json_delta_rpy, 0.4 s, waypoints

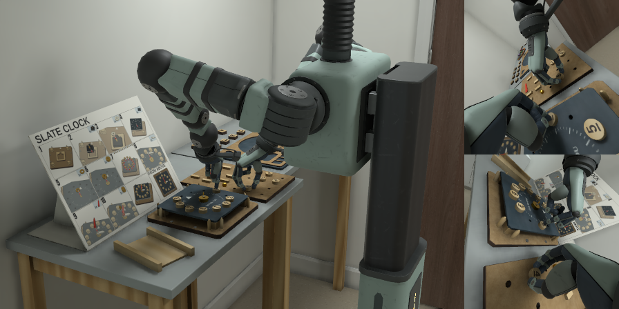R 362 -196 29, 0 0 -100, 82 57 -1, 16, tips 13 25 104, 20 53 105, 5 54 105, -9 34 52. L 407 -92 59, 1 0 -100, -34 94 0, 0, tips 18 -37 67, 14 -41 105, 5 -36 62, -8 -34 55. Base. Camera -424 1337 741, 45 -83 -34, -88 -48 0

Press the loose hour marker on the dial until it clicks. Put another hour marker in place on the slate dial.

{"right": {"position": {"x": 1.6, "y": 14.9, "z": 51.6}, "rotation": {"roll": 0.2, "pitch": 0.1, "yaw": 5.2}, "grip": 0.02, "thumb": {"thumb_x": 1.0, "thumb_y": 3.0, "thumb_z": 0.0}, "index": {"index_x": 0.4, "index_y": -2.3, "index_z": -0.2}, "middle": {"middle_x": 0.0, "middle_y": -1.9, "middle_z": -0.6}, "ring": {"ring_x": 0.0, "ring_y": 1.0, "ring_z": -2.0}}, "left": {"position": {"x": -3.5, "y": 36.8, "z": 35.3}, "rotation": {"roll": 0.0, "pitch": -0.1, "yaw": 0.0}, "thumb": {"thumb_x": 0.0, "thumb_y": -0.3, "thumb_z": -0.1}, "index": {"index_x": 0.1, "index_y": 0.8, "index_z": -0.6}, "middle": {"middle_x": 0.0, "middle_y": 0.0, "middle_z": -0.1}, "ring": {"ring_x": -0.1, "ring_y": 0.4, "ring_z": 0.5}}}
